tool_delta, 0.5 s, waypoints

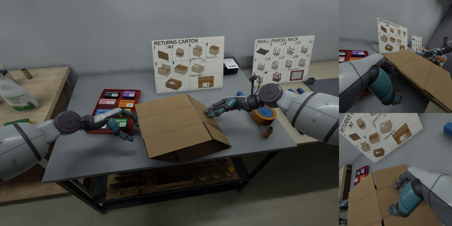R 191 582 510, -88 33 -33, -4 65 76, 51, tips 21 22 153, 30 96 155, 6 92 153. L -155 595 427, 73 65 -20, -27 1 -96, 63, tips 21 -16 153, 30 -99 155, 6 -100 154. Base. Head -8 49. Camera 754, 0 75 66, 100 0 0

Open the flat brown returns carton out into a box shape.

R495503502506505510505t500499500i500500500m499508503 L503497506499500501501t501500500i500499499m499499500 B500500500
